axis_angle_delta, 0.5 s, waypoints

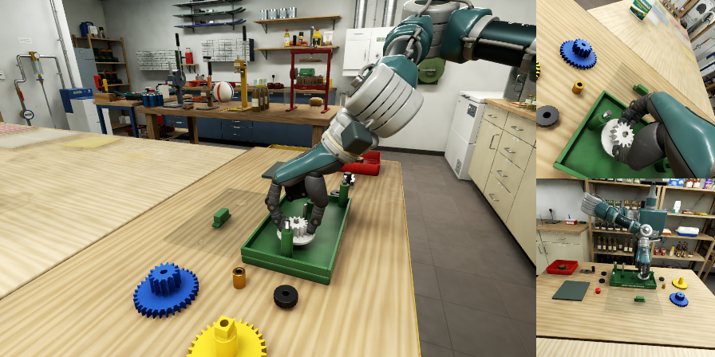R 492 -48 53, 0 0 -100, 100 0 0, 29, tips 14 23 124, 24 67 125, 6 68 125, -10 43 56, -22 42 50. Base. Camera 383 331 290, 35 -86 -37, -93 -38 -1

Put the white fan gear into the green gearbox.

position: 0.0 0.0 -1.2; rotation: -0.24 -0.97 0.02 0.1; gripper: 1.5; thumb: 0.2 1.7 -0.4; index: -0.2 -1.0 -0.3; middle: 0.0 -0.7 -0.3; ring: 0.0 -0.1 0.0; little: 0.1 -0.1 0.1
base: 0.0 0.0 0.0
